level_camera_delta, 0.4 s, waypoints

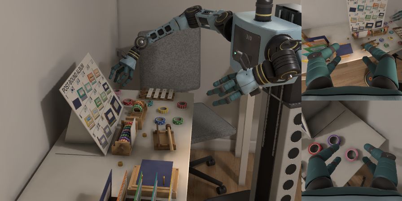R -167 746 1870, -52 74 -41, -62 0 79, 56, tips 19 -36 131, 19 36 131, -19 36 131, -19 -36 131. L 202 497 1138, -79 53 32, 37 0 93, 56, tips 19 36 131, 19 -36 131, -19 -36 131, -19 36 131. Base. Camera 814, 0 42 91, 100 0 0

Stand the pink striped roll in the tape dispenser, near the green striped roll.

R486540488500500500501t500499500i500500500m500500500r500500500 L500500500500500500501t500500500i500500499m500500500r500500500
